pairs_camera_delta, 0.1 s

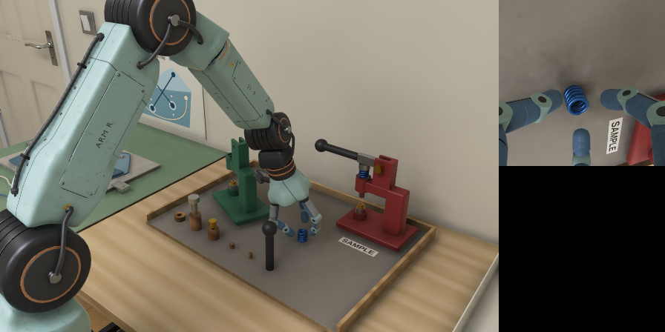R 119 135 1069, 33 81 49, 92 -40 5, 41, tips 0 -29 146, 25 14 146, -25 14 146. Base. Camera 653, -3 -89 -45

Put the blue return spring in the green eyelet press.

position x=+0 y=+13 z=+6 grip=+1 thumb thumb_x=+0 thumb_y=+0 thumb_z=+0 index index_x=+0 index_y=+0 index_z=+0 middle middle_x=+0 middle_y=+0 middle_z=+0 | base forward=+0 left=+0 turn_left=+0.0
